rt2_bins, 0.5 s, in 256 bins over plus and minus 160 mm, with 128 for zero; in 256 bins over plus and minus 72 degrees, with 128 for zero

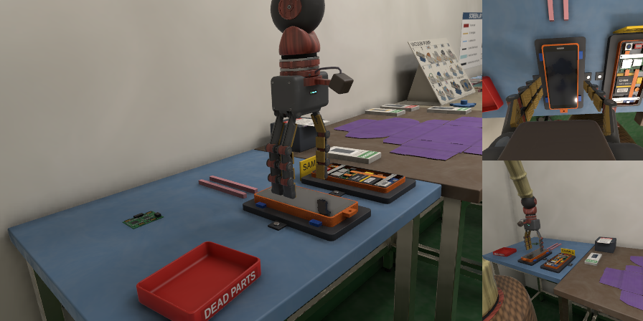R 377 344 864, 0 0 -100, 37 -93 0, 93. Base. Camera -174 650 1088, 91 -32 -28, -35 -93 -8

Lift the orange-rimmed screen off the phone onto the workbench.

0 128 128 114 129 128 128 75 128 128 128
